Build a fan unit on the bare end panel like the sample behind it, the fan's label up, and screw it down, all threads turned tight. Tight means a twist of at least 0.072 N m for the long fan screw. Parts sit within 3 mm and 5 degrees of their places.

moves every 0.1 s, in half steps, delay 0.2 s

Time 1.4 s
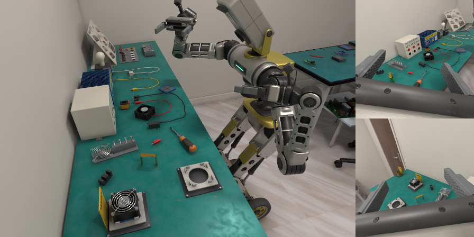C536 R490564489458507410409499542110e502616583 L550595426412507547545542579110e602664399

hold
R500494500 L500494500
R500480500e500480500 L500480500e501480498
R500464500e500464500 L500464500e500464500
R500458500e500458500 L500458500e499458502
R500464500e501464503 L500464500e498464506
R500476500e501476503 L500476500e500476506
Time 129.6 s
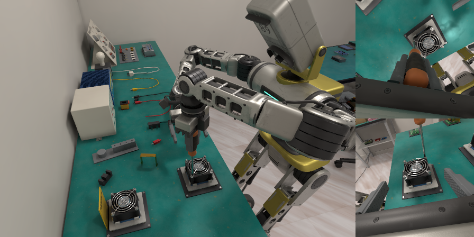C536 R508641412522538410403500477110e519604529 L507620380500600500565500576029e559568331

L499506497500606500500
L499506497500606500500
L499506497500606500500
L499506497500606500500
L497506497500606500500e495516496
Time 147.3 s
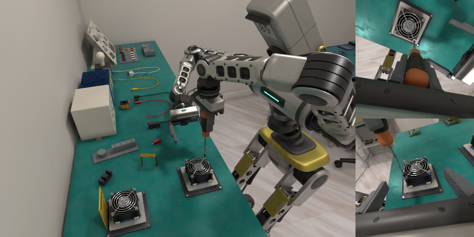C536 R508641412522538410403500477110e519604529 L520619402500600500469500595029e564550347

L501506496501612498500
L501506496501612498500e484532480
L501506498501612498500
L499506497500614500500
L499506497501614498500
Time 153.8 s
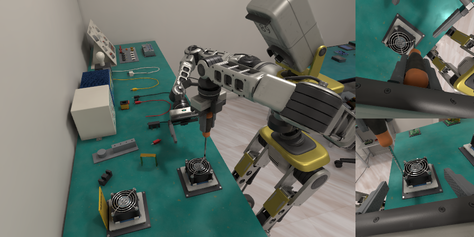C536 R508641413522538410403500477110e519604529 L520619401499600500586501551029e559560340

L499506497500614500500
L499504497501614498500
L496504499501612498500e487528494
L498506499500612500500
L498504499500612500500
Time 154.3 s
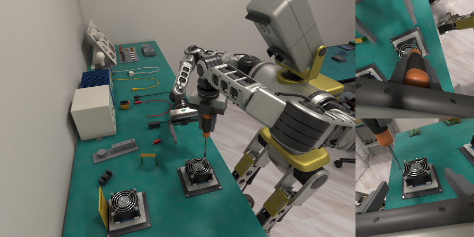C536 R508641412522538410403500477110e519604529 L520619401500600500588500452029e555568338

L497504501500612500500
L497504501500612500500e490524499
L497504501500604500500
L497496501500562500500
L498490499500508500500
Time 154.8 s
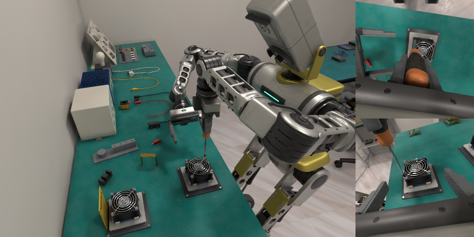C536 R508641412522538410403500477110e519604529 L519619401500600500504500400029e552575337

L500488500500452500500
L503494499500410500500e511476499
L503500499500394500500
L503500499502390501500
L502498501502390501500e515472501
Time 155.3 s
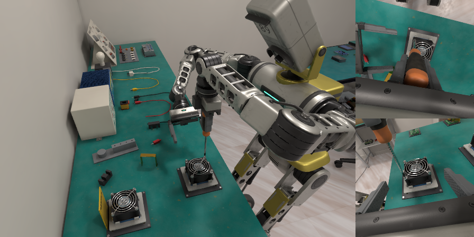C536 R508641412522538410403500477110e519604529 L519618401500600500532500405029e552573338

L502498501500390500500
L502500501500390500500
L502500501500390500500
L500500500500390500500e516468509
L502500501500390500500
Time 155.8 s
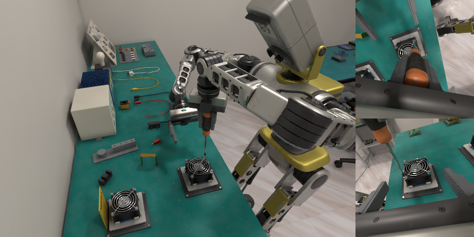C536 R508641413522538410403500477110e519604529 L520618401500600500595500468029e555566338

L501498503500390500500
L499498502500390500500
L499498502499390502500e518466516
L499500502499390502500
L499500502500390500500
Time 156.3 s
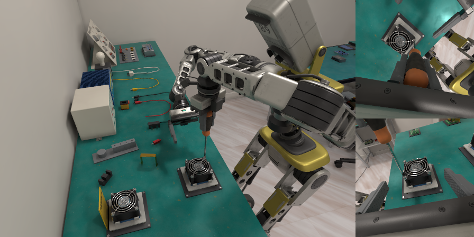C536 R508641412522538410403500477110e519604529 L520618401500600500569500572029e559559341

L499500502500390500500e518468523
L497498501500390500500
L499498502500390500500
L498500499500390500500e522468530
L498500499500392500500
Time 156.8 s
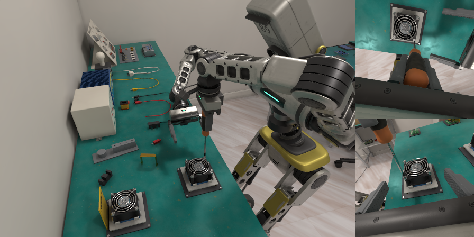C536 R508641413522538410403500477110e519604529 L520618402500600500473500596029e564550346

L498498499500392500500
L498498499500390500500
L498500499500390500500
L498500499500398500500
L499500497500436500500
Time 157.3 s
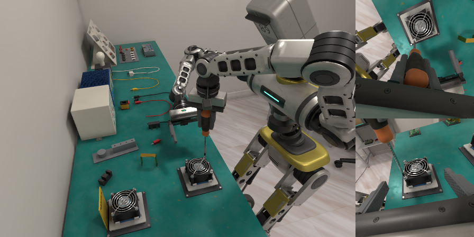C536 R508641412522538410403500477110e519604529 L519618402500600500404500527029e570542355

hold
L500500500500496500500
hold
hold
L502508501
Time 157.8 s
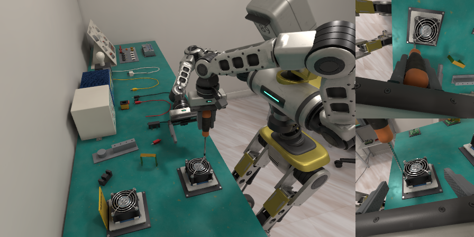C536 R508641412522538410403500477110e519604529 L519618401500600500401500488029e573539359

L502514501500508500500
L502512501500546500500e489510488
L502506501500588500500e482518473
L500504500500608500500
L500504500501612498500
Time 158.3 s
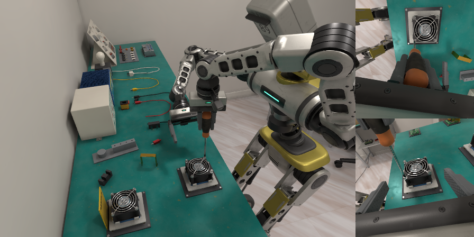C536 R508641413522538410403500477110e519604529 L519619402500600500401500511029e572540359

L500504500501614498500
L503504499500614500500
L503504499502612501500
L503504499501612498500e482532471
L501504498501612498500
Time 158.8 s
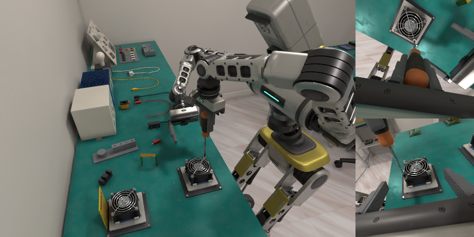C536 R508641413522538410403500477110e519604529 L520619402500600499459500591029e565547349

L501504498501612498500
L501504496501614498500
L501504496500614500500e484532480
L501504498500612500500
L499504497501612498500
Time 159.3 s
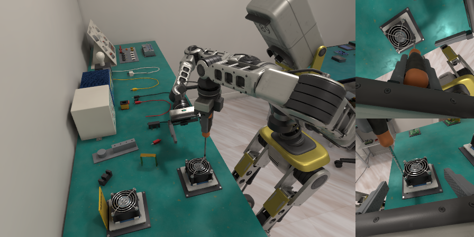C536 R508641412522538410403500477110e519604529 L520619401500600500558500581029e560556342

L499504497501612498500e485532487
L499504497501614498500
L499504497500614500500
L499504497500612500500e486530491
L498504499501612498500
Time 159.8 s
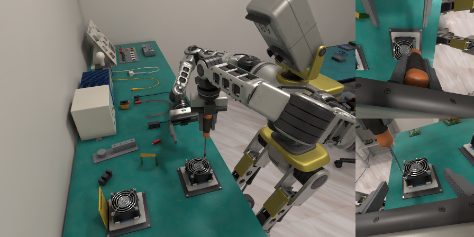C536 R508641412522538410403500477110e519604529 L520619401500600500600500491029e556564339

L498504499501612498500
L498504499500612500500e489526496
L498504499500614500500
L497504501501614498500
L497504501501604498500
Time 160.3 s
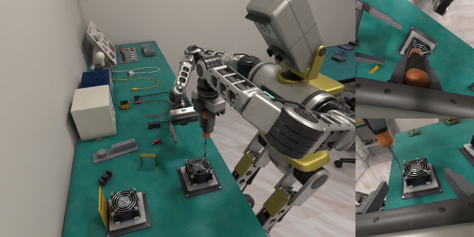C536 R508641413522538410403500477110e519604529 L520619401500600500543500410029e553572337

L500496500500560500500
L500488500500508500500e504492501
L500488500500452500500e510478501
L500496500500410500500e511476499
L501498498500394500500
